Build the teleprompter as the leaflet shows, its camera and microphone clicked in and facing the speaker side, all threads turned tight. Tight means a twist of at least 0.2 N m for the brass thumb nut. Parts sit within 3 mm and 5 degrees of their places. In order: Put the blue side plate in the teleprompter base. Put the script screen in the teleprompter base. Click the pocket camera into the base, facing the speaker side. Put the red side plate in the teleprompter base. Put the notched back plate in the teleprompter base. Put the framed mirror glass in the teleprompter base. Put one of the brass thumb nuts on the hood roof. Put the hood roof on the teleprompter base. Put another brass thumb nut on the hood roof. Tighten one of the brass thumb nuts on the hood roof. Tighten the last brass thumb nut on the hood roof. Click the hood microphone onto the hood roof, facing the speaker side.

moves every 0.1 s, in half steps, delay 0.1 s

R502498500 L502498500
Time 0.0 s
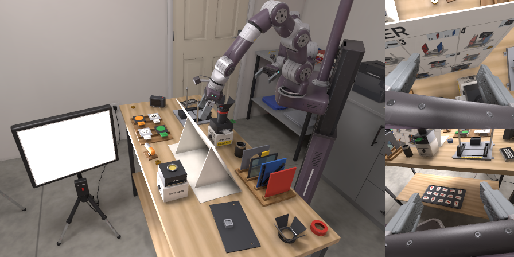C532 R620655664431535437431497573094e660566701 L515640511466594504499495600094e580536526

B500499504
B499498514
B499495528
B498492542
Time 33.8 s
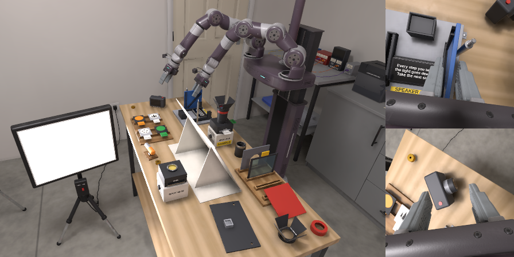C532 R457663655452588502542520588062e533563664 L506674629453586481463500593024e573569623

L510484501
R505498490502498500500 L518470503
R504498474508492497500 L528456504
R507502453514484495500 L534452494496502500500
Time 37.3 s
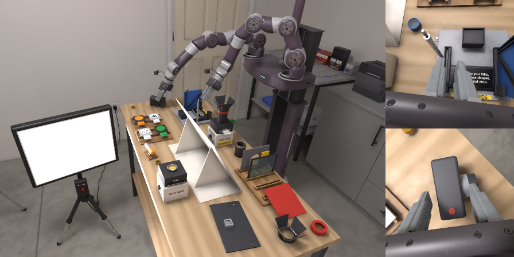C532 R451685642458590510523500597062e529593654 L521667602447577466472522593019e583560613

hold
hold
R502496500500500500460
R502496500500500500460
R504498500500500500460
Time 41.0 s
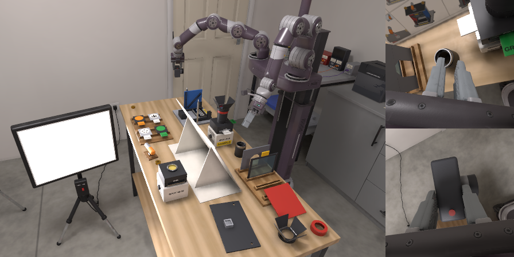C532 R480664728496591542599500511042e538573693 L573667528456582464506543590019e616554565

B451540502
B452539501
B455536501
B461531501
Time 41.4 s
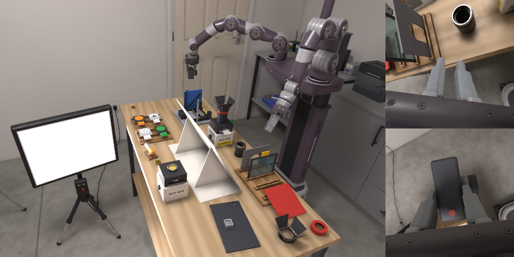C532 R508664718495591542599500512042e568574683 L602667519456582463505543590019e647555556

B469524502
B479517501
B489509500
hold
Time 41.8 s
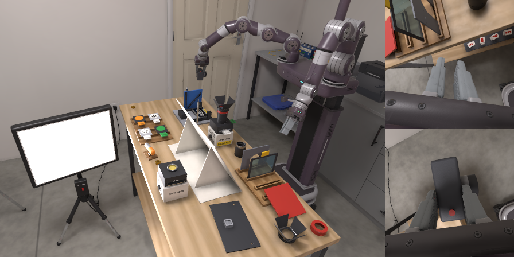C532 R520663714495590542599500512042e578575679 L615667515456582463505543590019e658555552

hold
hold
hold
hold
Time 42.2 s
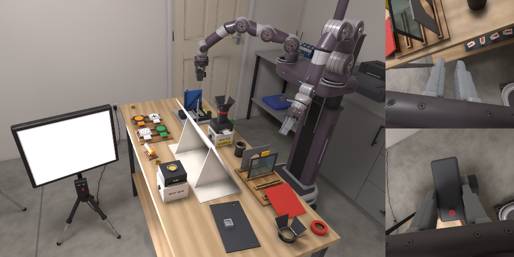C532 R519664714495591542599500512042e579574679 L613667515456582463505543590019e658555552

hold
hold
hold
hold
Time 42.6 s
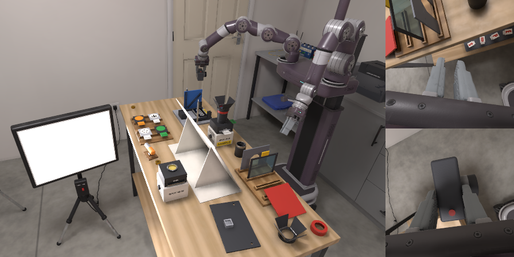C532 R519664714495591542599500512042e579574679 L614667515456582463505543590019e659555552

hold
R512480493 L503506484492502503500
R523462486 L502514466484502507500
R536438475 L498526440473504512500
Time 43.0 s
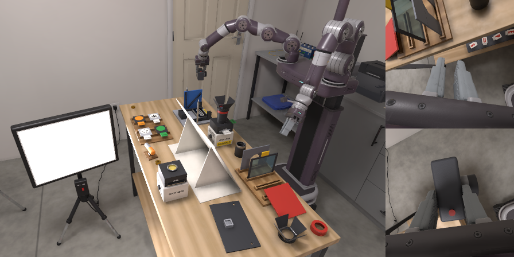C532 R520662714495591542599500512042e580573678 L614668513455580461505546588019e658556551

R546420467 L496534418461506517500
R551410462 L495540406453506519500
R550414466 L497538406449504520500
R538434475 L497536408447504520500
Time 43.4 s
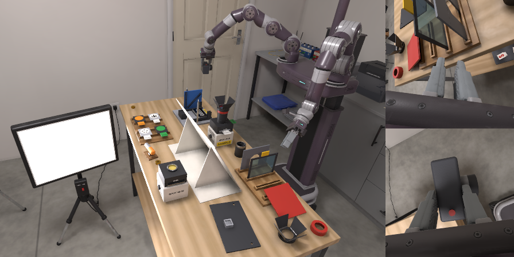C532 R529646707494590542599501512042e587556675 L612676496444560443502569572019e656571543

R525456484 L498536412447502518500
R514478493 L498534416449500518500
R506492498 L501532426455500515500
L502524446467500510500
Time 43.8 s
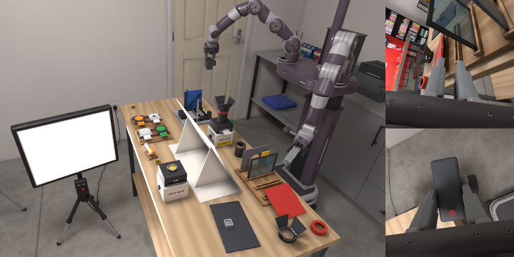C532 R533639704495591542599500512042e593547672 L610684475437525427491592539019e657603532

L504514466478500508500
L505506484
L504500496496498500500
L502498500
